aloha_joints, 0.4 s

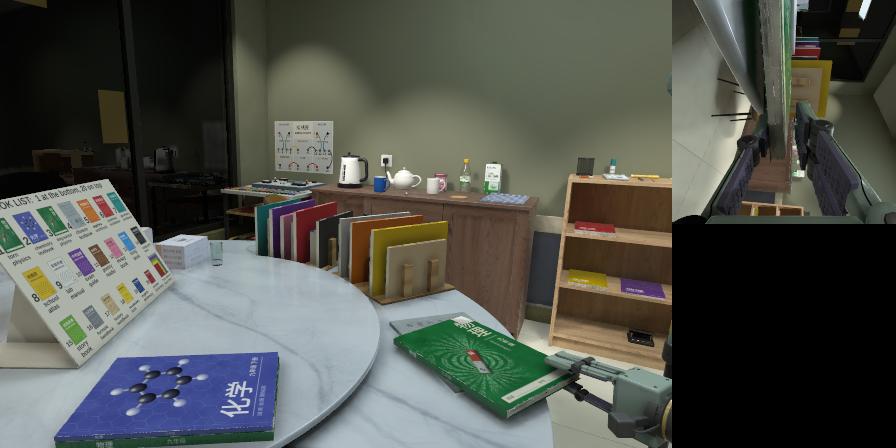R joints -110 79 123 130 21 46 19, 515 -31 -1, 27 -96 -8, 3 -8 100, 25. Torso joints 598. Base. Camera 1038 490 379, -25 -95 -21, -97 25 1
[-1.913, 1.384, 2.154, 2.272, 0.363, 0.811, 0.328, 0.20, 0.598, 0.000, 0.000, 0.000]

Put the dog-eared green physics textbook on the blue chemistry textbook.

[-1.916, 1.384, 2.149, 2.274, 0.357, 0.814, 0.326, 0.00, 0.598, 0.000, 0.000, 0.000]
